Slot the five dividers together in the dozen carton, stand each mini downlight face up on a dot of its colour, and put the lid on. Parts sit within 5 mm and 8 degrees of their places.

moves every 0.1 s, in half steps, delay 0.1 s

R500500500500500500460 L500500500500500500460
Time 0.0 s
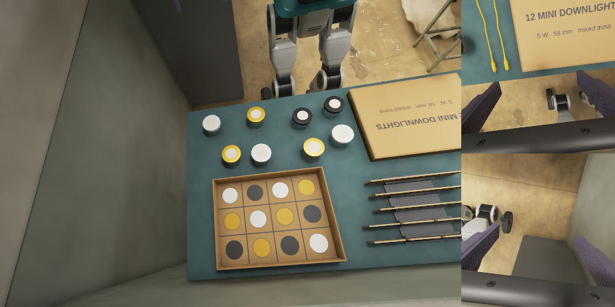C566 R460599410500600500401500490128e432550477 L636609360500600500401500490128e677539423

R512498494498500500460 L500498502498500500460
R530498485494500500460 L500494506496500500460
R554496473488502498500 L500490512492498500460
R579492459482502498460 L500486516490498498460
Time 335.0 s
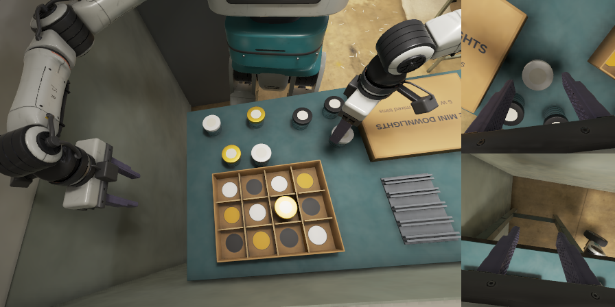C566 R416625279500600500491500600063e398566351 L555639320501600500430501429080e626549328

hold
hold
hold
L504484496
L510468490
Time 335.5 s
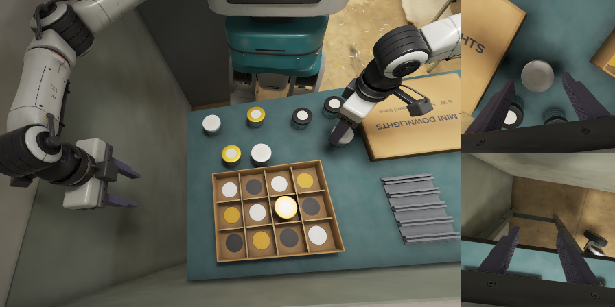C566 R416625279500600500491500600063e398566352 L555641320500600500430500429080e626550327

L516448484
L522430478
L528412474
L530406471
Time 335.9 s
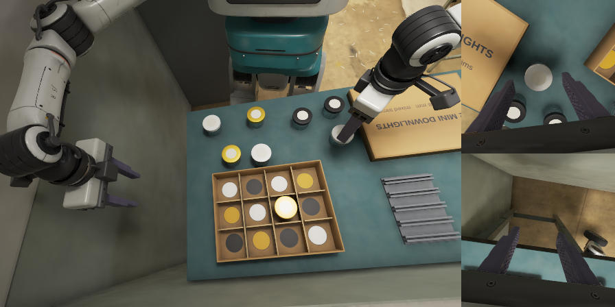C566 R416625279500600500491500600063e398566352 L558630317500600500430500429080e630549333

L528412474500502500500
L524424476
L518444482
L510464488
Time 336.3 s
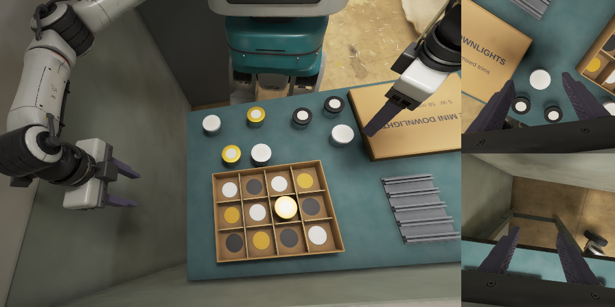C566 R416625279500600500491500600063e398566352 L564611311499600500429499429080e634547339

L506482494
L502496498
hold
hold
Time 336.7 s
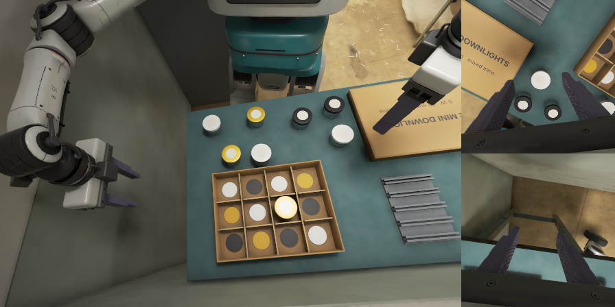C566 R416625279500600500491500600063e398566352 L566606309500600500429500429080e634546339

L494516506e498496500
L488532512e496498496
L480552520e494502490
L472570526
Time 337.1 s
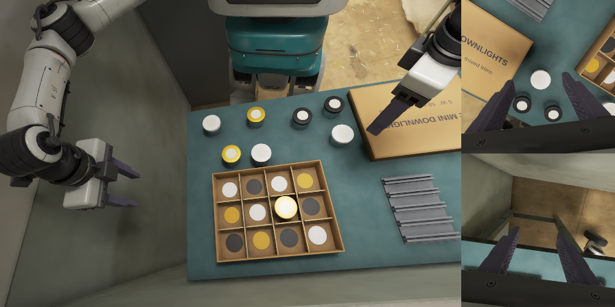C566 R416625279500600500491500600063e398566352 L564610311500600500429500429080e634546339

L469586531
L467592533
L472586528
L480574520
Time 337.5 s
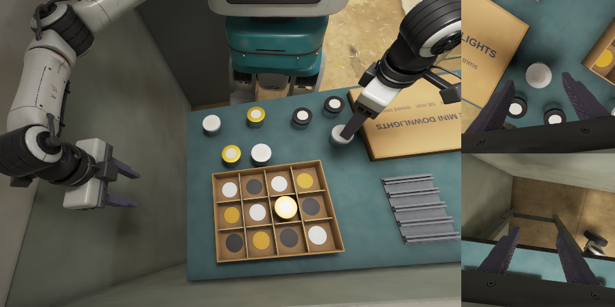C566 R416625279500600500491500600063e398566351 L557629318500600500429500429080e630548333

L490556510e486510480
L496538504
L498520502
hold
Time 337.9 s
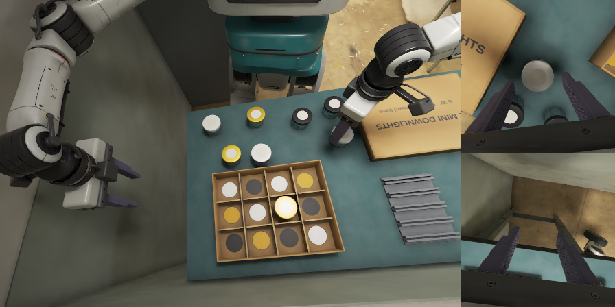C566 R416625279500600500491500600063e398566351 L555641320500600500429500429080e626551327

hold
hold
L504484494
L510466490
L516446484500498500500
